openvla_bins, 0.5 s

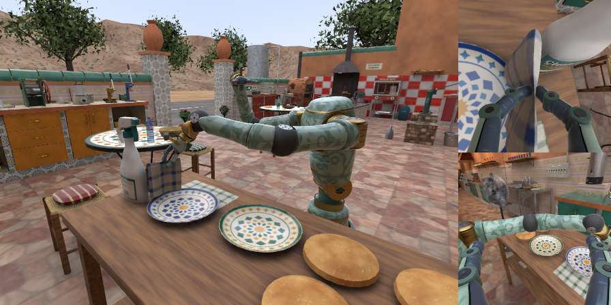R 64 -282 948, 16 35 -93, -99 3 -16, 83, tips 0 -50 96, 0 49 97. L -201 34 732, -65 75 12, -51 -55 66, 0, tips 0 5 97, 0 -6 97. Camera 1167, 0 -96 -28

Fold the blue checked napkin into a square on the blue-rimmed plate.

128 128 128 128 128 128 255 128 128 128 128 128 128 128 128 128 128 128 128 0 128 128 128 128 128 128
